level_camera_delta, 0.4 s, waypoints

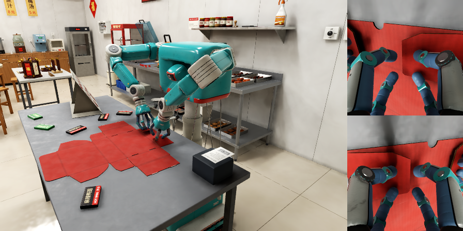R -152 515 1191, 26 90 -35, -22 -30 -93, 35, tips 0 -24 123, 24 0 123, 0 24 123, -24 0 123. L -84 515 1085, -26 90 36, 94 32 -12, 35, tips 0 25 123, 24 0 123, 0 -24 123, -24 0 123. Base. Camera 547, 0 35 94, 100 1 0

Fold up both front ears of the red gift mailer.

R494468509507500505501t500499500i500500500m500500500r500500500 L506469491492500495502t500501500i501500501m500500500r500500500
